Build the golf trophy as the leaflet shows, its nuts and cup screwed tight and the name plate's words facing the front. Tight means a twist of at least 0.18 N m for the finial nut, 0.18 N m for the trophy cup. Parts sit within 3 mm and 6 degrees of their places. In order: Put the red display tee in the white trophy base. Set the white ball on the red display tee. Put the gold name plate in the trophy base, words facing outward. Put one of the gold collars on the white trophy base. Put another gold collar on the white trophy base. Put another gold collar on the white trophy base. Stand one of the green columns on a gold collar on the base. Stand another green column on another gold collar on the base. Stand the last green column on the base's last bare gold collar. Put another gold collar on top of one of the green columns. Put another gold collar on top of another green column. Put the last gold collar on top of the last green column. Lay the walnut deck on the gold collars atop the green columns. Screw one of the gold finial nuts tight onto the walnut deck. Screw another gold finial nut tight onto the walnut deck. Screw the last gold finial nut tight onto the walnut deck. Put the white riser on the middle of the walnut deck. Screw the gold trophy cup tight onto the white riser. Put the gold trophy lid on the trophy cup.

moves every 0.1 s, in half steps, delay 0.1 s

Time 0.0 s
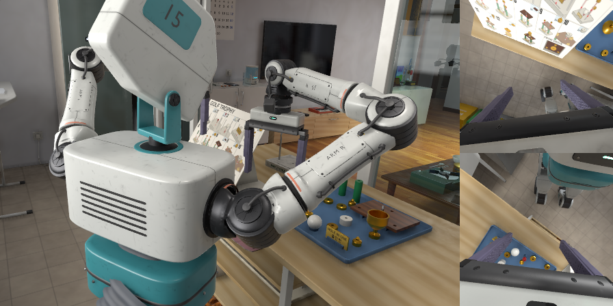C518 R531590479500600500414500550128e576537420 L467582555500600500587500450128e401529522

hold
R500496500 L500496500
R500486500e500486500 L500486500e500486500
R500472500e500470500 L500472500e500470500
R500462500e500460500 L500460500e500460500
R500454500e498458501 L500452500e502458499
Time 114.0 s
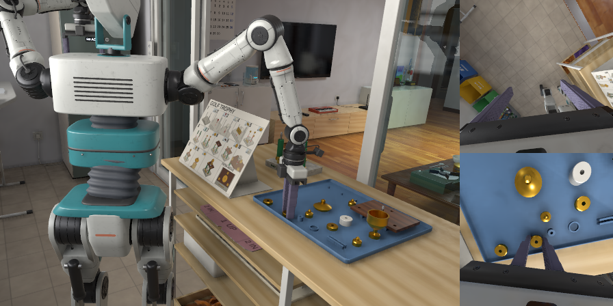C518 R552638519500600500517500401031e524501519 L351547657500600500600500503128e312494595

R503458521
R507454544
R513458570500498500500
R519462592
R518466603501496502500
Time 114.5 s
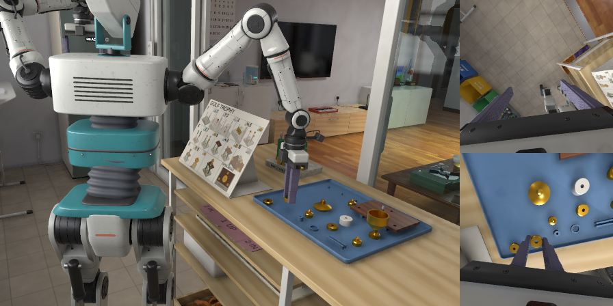C518 R554627529500600499518499402031e520493526 L351547657500600500600500503128e312494595

R516468605503494500500
R516468602
R516466602502496499500
R512464603500494500500
R506462603501494502500
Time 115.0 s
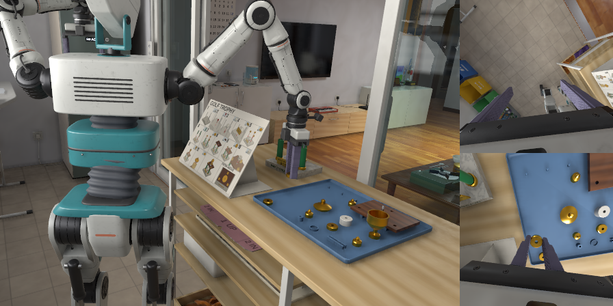C518 R559618558500600499522499402031e521487543 L351547657500600500600500503128e312494594

R502458601503494500500
R497458600503496500500
R495462602501496502500e498500525
R496468603501494502500e513512510
R498474605502494499500e526522506
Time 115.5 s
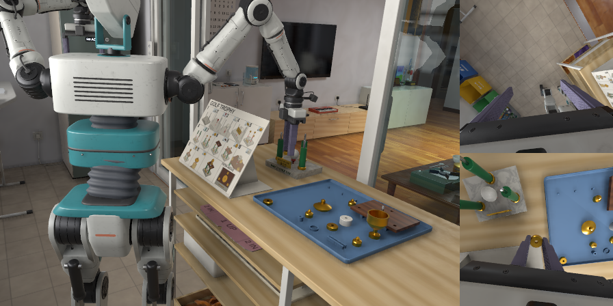C518 R559606586500600499527499404031e519485554 L351547657500600500600500503128e312494594

R499476606502494499500e536532508
R500478608e535536525
R502480607503496500500
R503484605503496500500
R504488602501496502500
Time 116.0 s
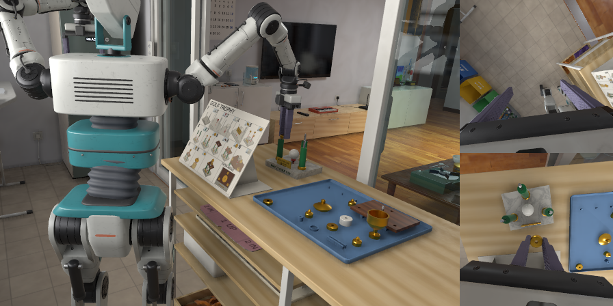C518 R559600613500600499531499405031e527493561 L352547657500600500600500503128e312494594

R502492588501496502500
R503496571
R504500547
R501504526
R500504513
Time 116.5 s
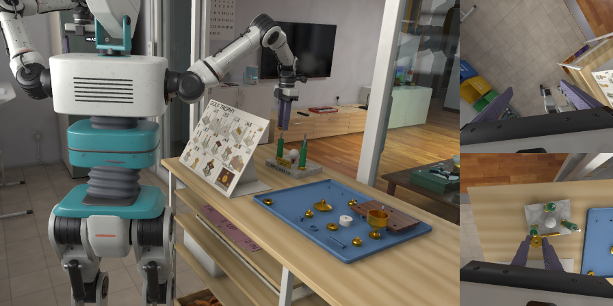C518 R561598637499600499534499406031e529500577 L351547657500600500600500503128e313494594

R500504506
hold
hold
R500500497
hold
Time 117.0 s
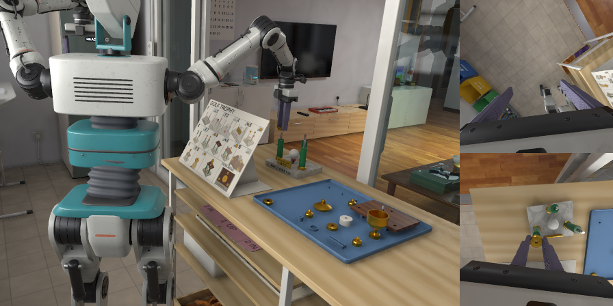C518 R561599639499600500534500406031e529501578 L351547657500600500600500503128e313494595

hold
hold
R501506502
R501510502
R501510502
R500508500
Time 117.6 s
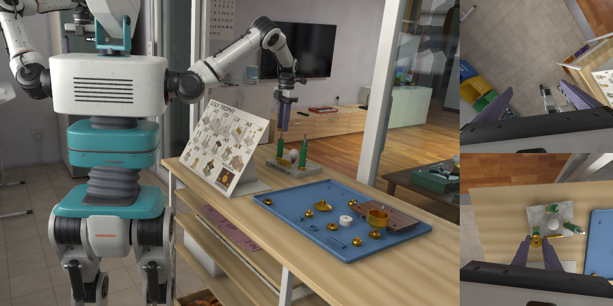C518 R561600639499600500534500406031e529502579 L351547657500600500600500503128e313494595

R500508500
R500508500
R500510500
R500514500
R500522500
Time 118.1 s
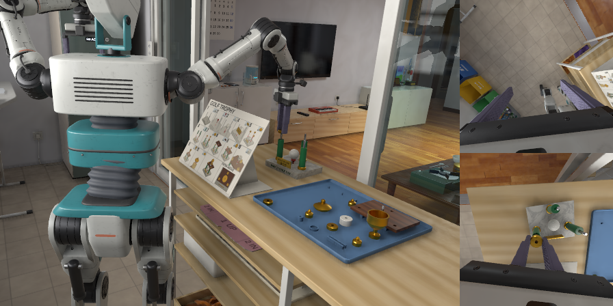C518 R561602639499600500534500406031e530503579 L351547657500600500600500503128e313494595

R500528500
R500526500
R500518500
R500510500
R500508500
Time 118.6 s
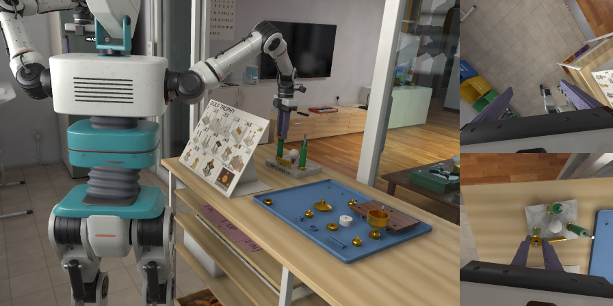C518 R561609639499600500534500406031e531505581 L352547657500600500600500503128e313494595

hold
hold
hold
R500502500500500500513
hold
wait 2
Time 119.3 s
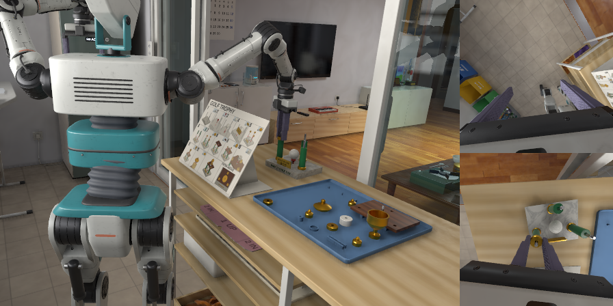C518 R561610639500600500534500406034e531505581 L351547657500600500600500503128e313494595

hold
hold
R500492500
R500480500
R493470485
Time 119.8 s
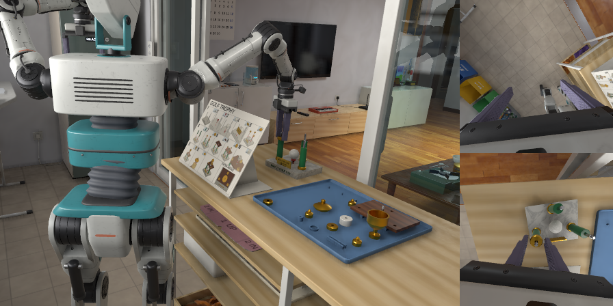C518 R561609639500600500534500406044e531505581 L351547657500600500600500503128e313494595

R477468461
R475480434499498498500
R488500413
R502516401500498500500
R510522399498496501500e499482438
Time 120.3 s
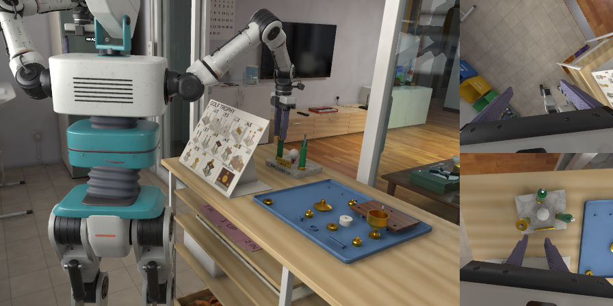C518 R557604626501600500535500406044e528496569 L351547657500600500600500503128e313494595

R519522399498496501500e497488444
R525520400500496500500
R526520401500496500500
R526520401497496500500
R527520400497496500503
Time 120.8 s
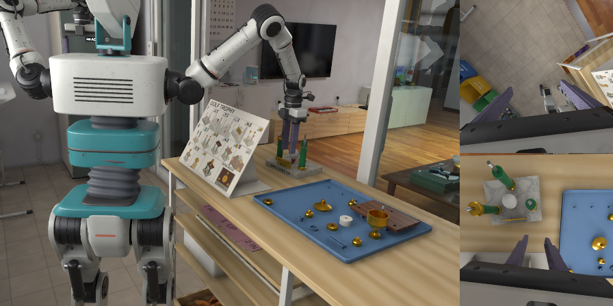C518 R562610595500600501538501408044e528494551 L351547657500600500600500503128e312494595

R527518400497496500500
R527518400497496500505
R527520400499496498500
R527520400499496498500
R526518401499496498500
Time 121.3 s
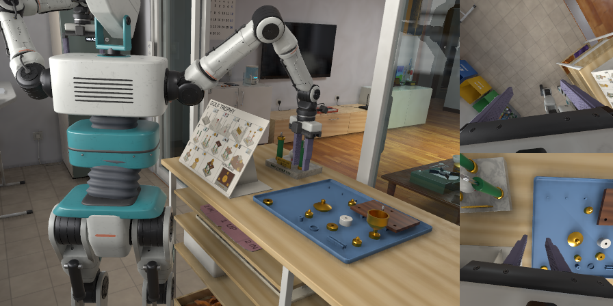C518 R569615569500600500542500409049e527495536 L351547657500600500600500503128e312494595

R526518401500496500500
R525518400498494501500
R525518400
R523518398499496498500
R522518400499496498500
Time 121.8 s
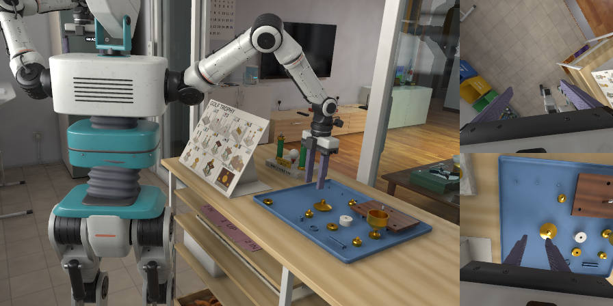C518 R576621541499600500546501411049e525501522 L351547657500600500600500503128e312494595

R522518400499496498500
R520520401e494538453
R520520404497496500500e493542456
R518518413
R512516429
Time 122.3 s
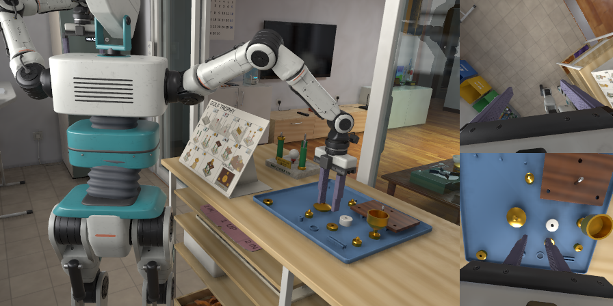C518 R582627511500600500549500413049e523511508 L351547657500600500600500503128e312494595

R508514448
R505512469
R504510486
R502506496500498500500
hold
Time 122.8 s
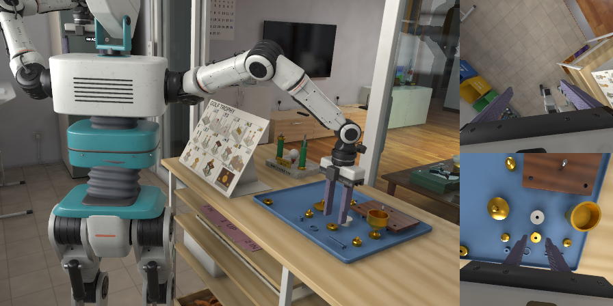C518 R583630501500600500550500413049e523518504 L351547657500600500600500503128e313494595

hold
hold
R498508501
R498518501
R498528501
R498530501
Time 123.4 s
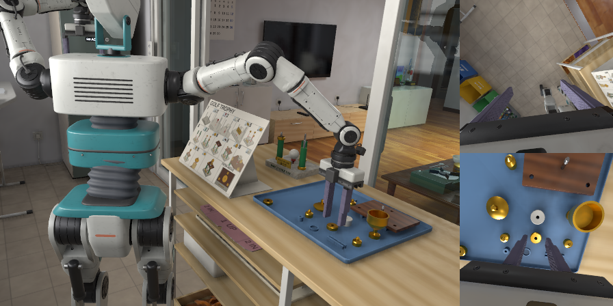C518 R583632501500600500550500413049e523519504 L351547657500600500600500503128e313494595

R498524501
R500516500
hold
hold
R500500500500500500474
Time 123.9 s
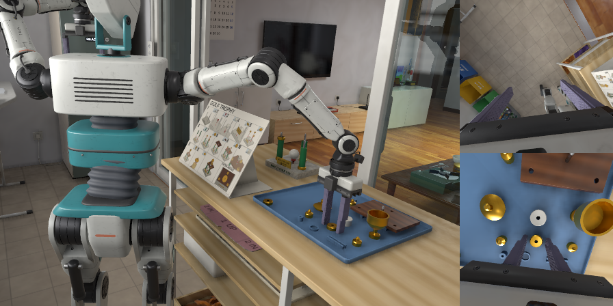C518 R583638501500600500550500413049e525523504 L351547657500600500600500503128e313494595

hold
hold
hold
R500498500
R500486500
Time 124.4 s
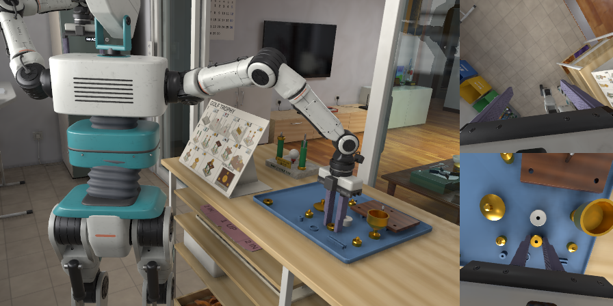C518 R583638501500600500550500413032e525523504 L351547657500600500600500503128e313494595

R500472503
R499464517
R499460535
R500460561
R501464584500498500500
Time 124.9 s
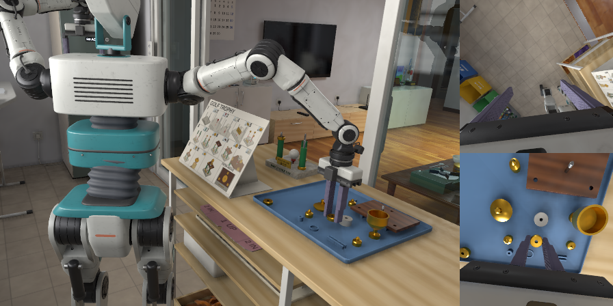C518 R583630505500600500550500413032e524516505 L351547657500600500600500503128e313494595

R500466598
R499468601500498500500
R501470599501496502500
R502470601503496500500e510482536
R501470602503496500500e509484535
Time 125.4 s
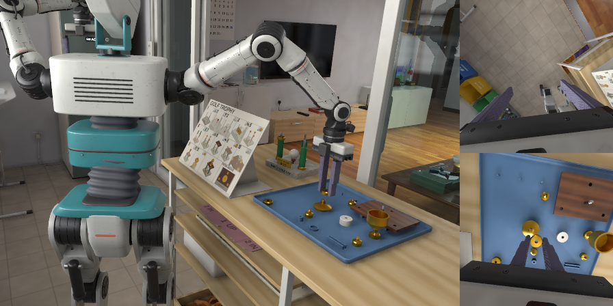C518 R583621531500600499552499415032e526506518 L351547657500600500600500503128e313494594

R499470601500496500500e511484541
R503468598500496500500
R501468599501494502500
R503468598
R503468598502496499500
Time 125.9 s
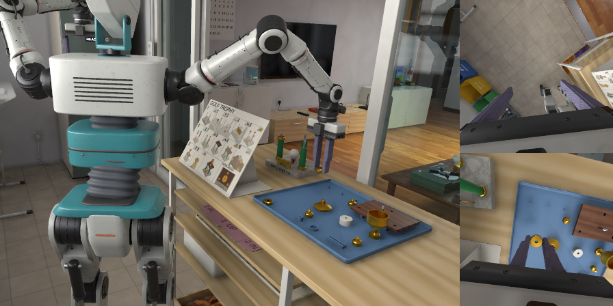C518 R584612559500600499556499417032e530502530 L351547657500600500600500503128e312494595

R505464598502494499500
R504462597
R504462597501496502500
R505466598501494502500
R504474600
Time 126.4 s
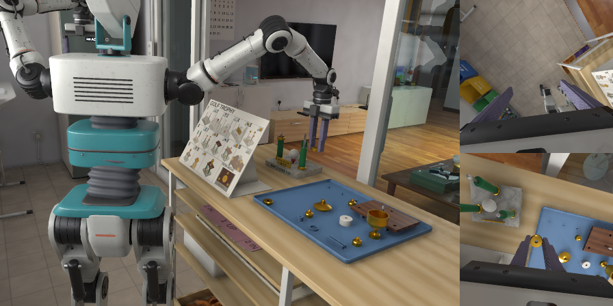C518 R585602586500600499559500419032e534502543 L351547657500600500600500503128e312494595

R501480602502496499500
R501486605502496499500
R501492605502496499500
R499496603502496499500
R500496598502496499500
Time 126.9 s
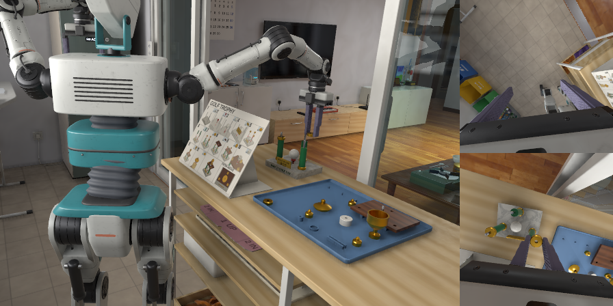C518 R586597615500600499562499422032e539510561 L351547657500600500600500503128e312494594

R499500585
R498502568503498500500
R499504545
R499506527
R500508513
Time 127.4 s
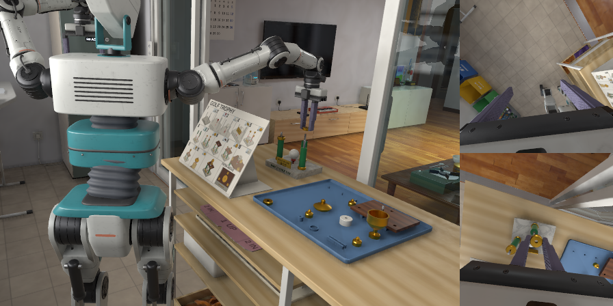C518 R586597635500600499564499423032e538517579 L351547657500600500600500503128e312494594

R501506504
R500506500
hold
R499502498
hold
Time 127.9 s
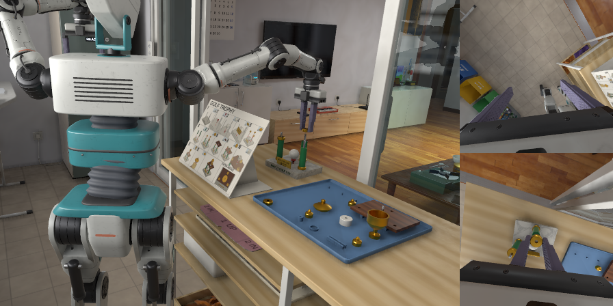C518 R586599637500600500564500423032e538518581 L351547657500600500600500503128e312494594

R500502500
hold
R500500500
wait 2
R500502500
R501506502
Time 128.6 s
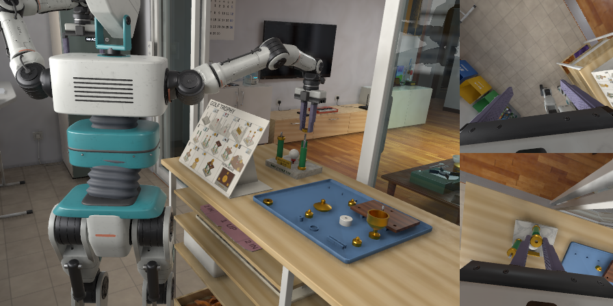C518 R586599637500600500564500423032e538518581 L351547657500600500600500503128e312494595

R501510502
R500508500
R500508500
R500508500
R500510500
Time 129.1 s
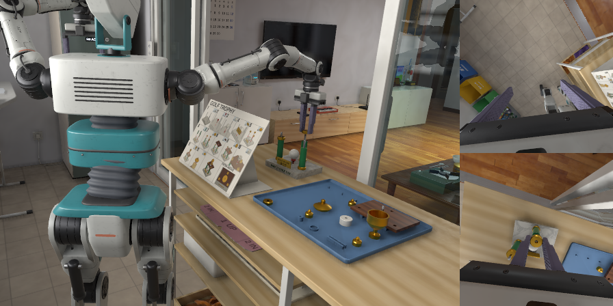C518 R586601637500600500564500423032e538519581 L351547657500600500600500503128e312494595

R500514500
R500522500
R500528500
R500530500
R500536500
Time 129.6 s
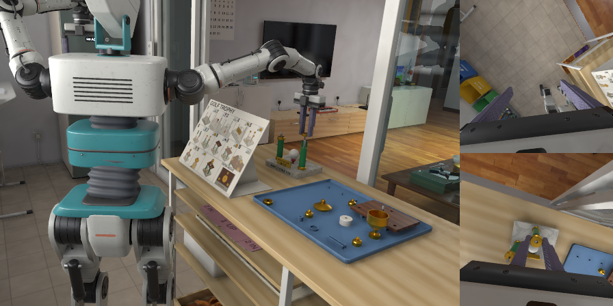C518 R586604637501600500564500423032e538520581 L351547657500600500600500503128e313494595

R500540500
R501514502
hold
hold
R502500499
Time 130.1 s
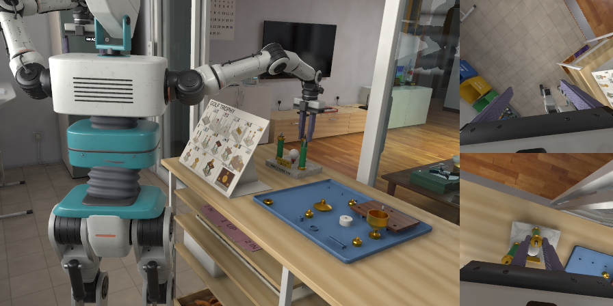C518 R586609637500600500564500423032e539523582 L351547657500600500600500503128e312494595

hold
L500500500
R502500499500500500512
hold
hold
hold
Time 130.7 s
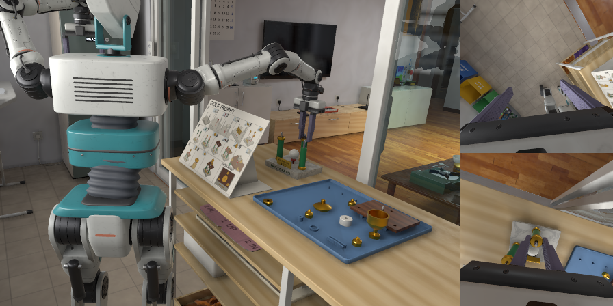C518 R586609637500600500564500423032e539522582 L351547657500600500600500503128e313494595

R500498500
R497486503
R497472500 L499500498
R492460475
R485454449
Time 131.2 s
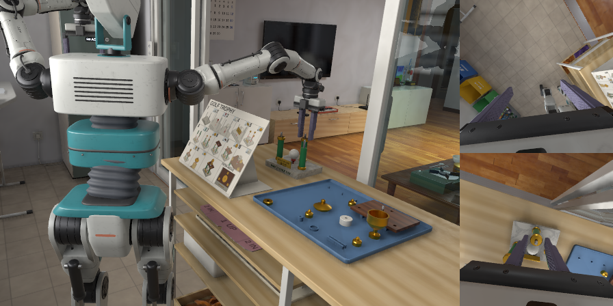C518 R586606637500600500564500423044e539521581 L352547657500600500600500503128e312494595

R481464429e494440429
R479478415e486436428
R482486405500502500500e488450415
R484494398498504501500e485462412
R487500393e480466422 L503500500
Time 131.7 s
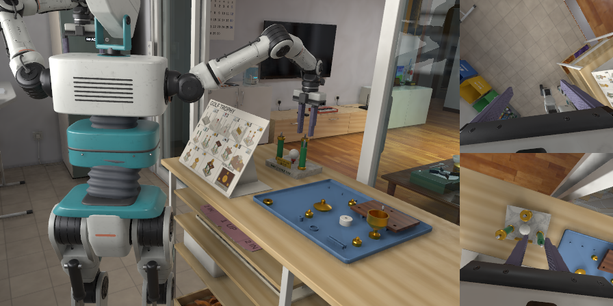C518 R581598617500600501564500423044e537506560 L351547657500600500600500503128e312494594

R488504394497502500500 L500500500
R491510397497504500500 L498500501
R495514396498504501504
R496518398
R496522398498502501505
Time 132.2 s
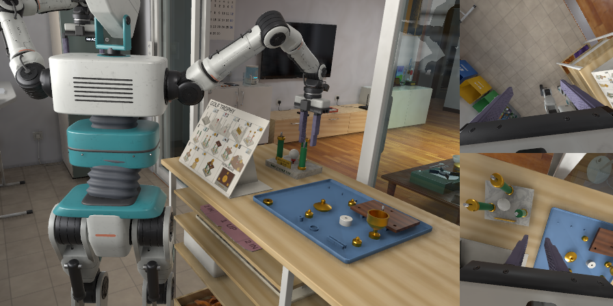C518 R577600588500600500561500421044e530498540 L351547657500600500600500503128e312494595

R495528399497504500500
R493532403 L500500500
R489536404499502498500
R481542408500504500500
R468548417
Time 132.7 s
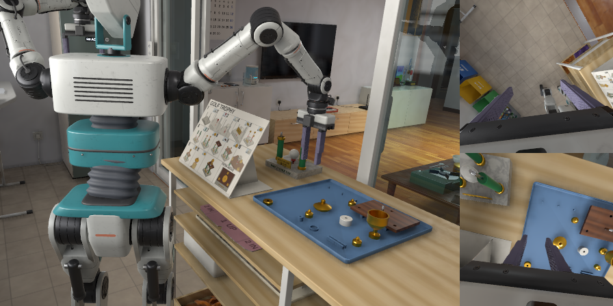C518 R575608560500600500559500419049e524497526 L351547657500600500600500503128e312494595

R454552428497502500500
R436552444497504500500
R421546460
R411540473500502500500
R410534485500502500500
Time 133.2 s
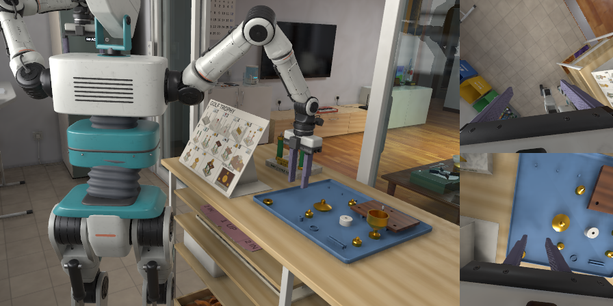C518 R560622542500600500557500418049e519496519 L351547657500600500600500503128e312494595

R421528491
R435522495498502501500
R455516499
R473512499
R487508500
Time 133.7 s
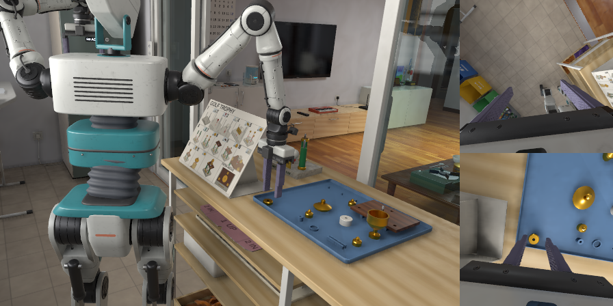C518 R540630540500600500555500417049e519491527 L351547657500600500600500503128e312494595

hold
R500502500
hold
hold
R500508500
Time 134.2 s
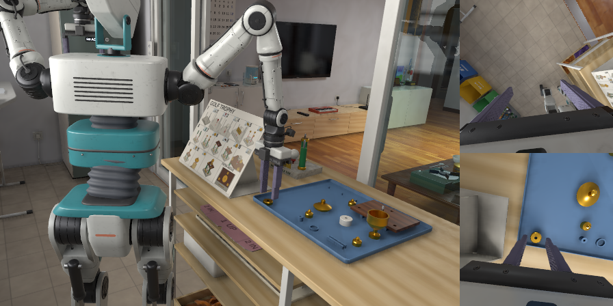C518 R539631540500600500555500417049e520491529 L351547657500600500600500503128e312494595

R498518501
R497528500
R499532498
R500524500
R500514500
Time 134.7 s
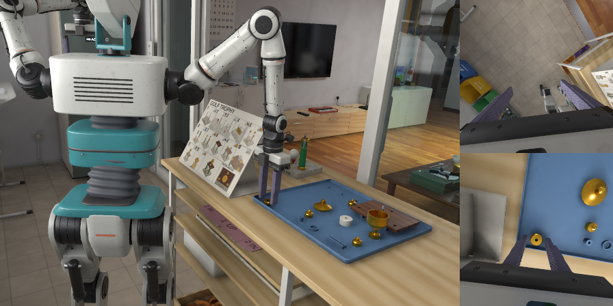C518 R538635540500600500555500417049e526495534 L351547657500600500600500503128e312494595

hold
hold
hold
R500500500500500500474
hold
hold
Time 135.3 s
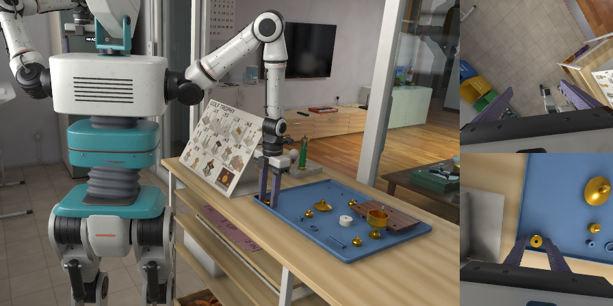C518 R538638540500600500555500417049e528496536 L351547657500600500600500503128e312494595

hold
hold
hold
R500494500
R500480500
R511466501
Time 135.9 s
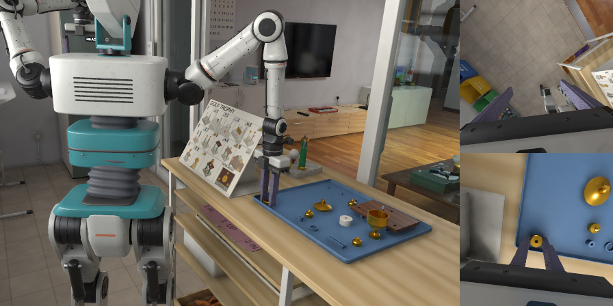C518 R538638540500600500555500417033e527496535 L351547657500600500600500503128e312494595

R531454502
R554448501
R576450503e478496469
R590452510e496502493
R591452517
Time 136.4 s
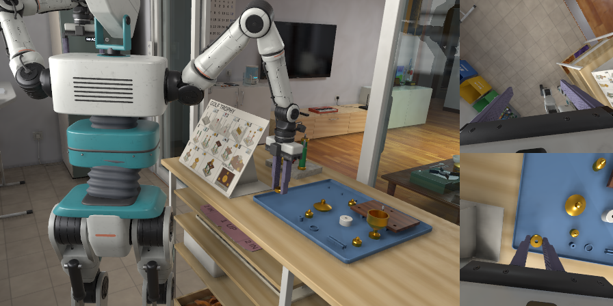C518 R547627540500600500555500417033e518492523 L351547657500600500600500503128e312494595

R584450528
R575448544502498499500
R561450561
R544454576
R530460587
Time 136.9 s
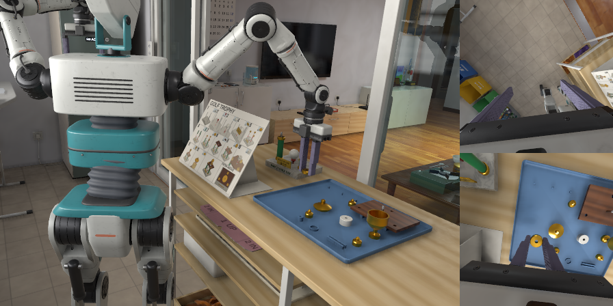C518 R572611550500600500556500417033e521494526 L351547657500600500600500503128e312494595

R521466595
R514472599500498500500
R509476600
R508480601
R506482603
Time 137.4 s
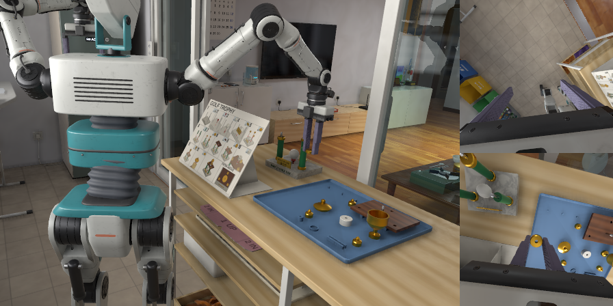C518 R578602577500600499557500418033e527494540 L351547657500600500600500503128e312494594

R505486601
R505490598
R505494588
R504496573
R504500554
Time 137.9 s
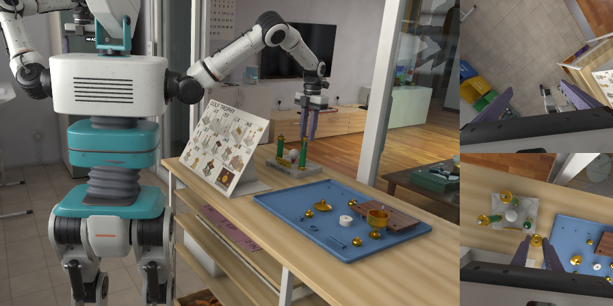C518 R579598604500600499557499418033e532499556 L351547657500600500600500503128e312494594

R503502534
R502504517
R500504506
R501502502
R500502500
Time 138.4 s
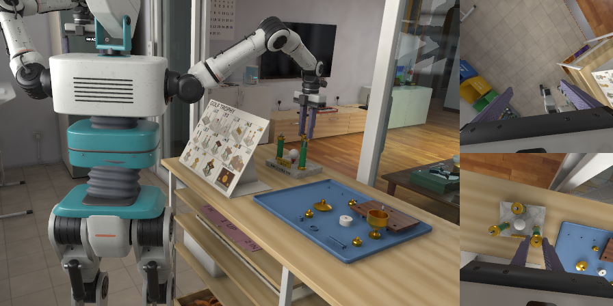C518 R580599612500600500557500418033e534502561 L351547657500600500600500503128e312494595

hold
hold
hold
R502504499
R502508499
R500510500
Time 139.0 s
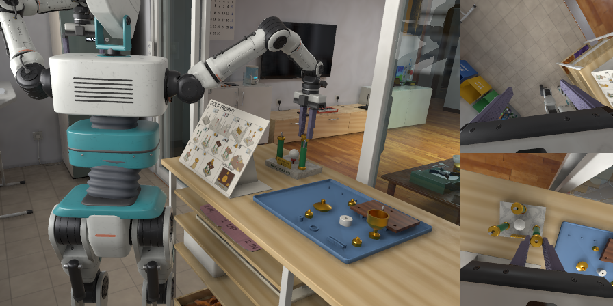C518 R580599612500600500557500418033e534502561 L351547657500600500600500503128e312494595

R500510500
R500508500
R499508498
R499510498
R500516500
